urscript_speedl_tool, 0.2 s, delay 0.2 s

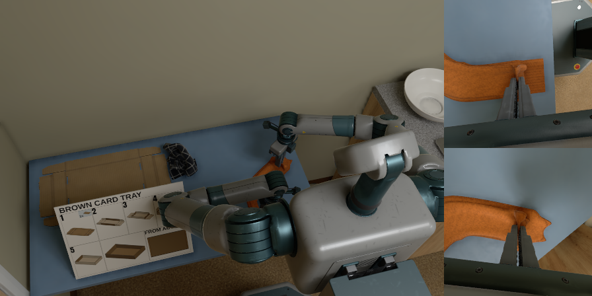R 290 1513 992, 0 100 -1, 64 0 77, 4. L 222 1514 739, -1 100 0, 25 0 -97, 4. Base. Camera 1550, 3 82 57, 100 -4 0

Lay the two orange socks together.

speedl(in_tool([0.002, -0.007, 0.011, 0.00, 0.00, 0.00]), a=5) # right
rq_move(242) # right
speedl(in_tool([0.000, -0.006, 0.013, 0.00, 0.00, 0.00]), a=5) # left
rq_move(243) # left
set_base([0.000, 0.000, 0.00])
